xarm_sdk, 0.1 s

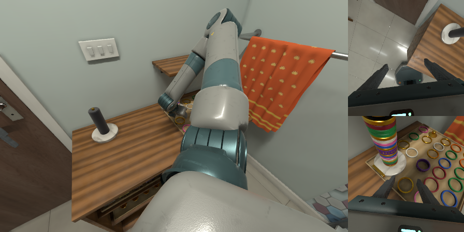R 303 -669 65, -1 -63 -78, -100 2 0, 77. L 601 -27 306, 0 0 -100, 0 -100 0, 128. Base. Head -66 41. Camera 88 -80 603, 30 -69 -66, -92 -40 0
right.set_servo_cartesian([302.7, -669.0, 65.4, 179.8, -38.8, -90.8])
right.set_gripper_position(509)
left.set_servo_cartesian([601.2, -26.9, 305.7, -179.9, 0.1, 0.0])
left.set_gripper_position(850)
base.move(0.0, 0.0, 0.0)
head.move(-66.4, 41.2)

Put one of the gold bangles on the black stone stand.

right.set_servo_cartesian([302.0, -673.0, 50.3, 180.2, -40.2, -88.9])
left.set_servo_cartesian([601.7, -26.6, 305.4, -179.9, 0.2, 0.0])
base.move(0.0, 0.1, 0.0)
